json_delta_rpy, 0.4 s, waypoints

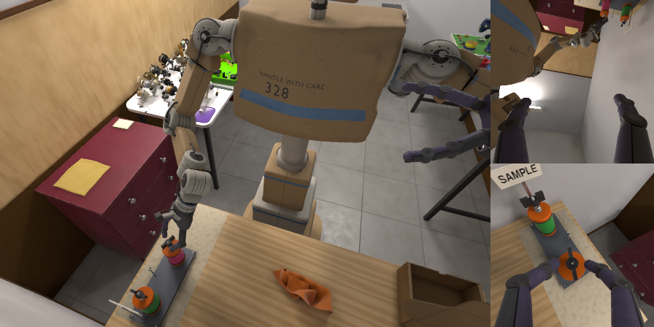R 468 -282 147, 46 -31 -83, -56 -83 0, 38, tips 0 -28 146, 0 27 146. L 303 208 622, 1 -98 -21, 98 6 -21, 126, tips 0 75 146, 0 -74 147. Base. Camera 699 65 886, -62 -23 -75, -33 94 -2

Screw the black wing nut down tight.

{"right": {"position": {"x": 20.1, "y": -13.2, "z": 18.7}, "rotation": {"roll": 1.4, "pitch": 1.9, "yaw": 6.8}, "thumb": {"thumb_x": 0.0, "thumb_y": -0.6, "thumb_z": 0.0}, "index": {"index_x": 0.0, "index_y": 0.9, "index_z": 0.0}}, "left": {"position": {"x": -0.2, "y": 0.0, "z": 0.0}, "rotation": {"roll": 0.1, "pitch": 0.0, "yaw": 0.0}}}
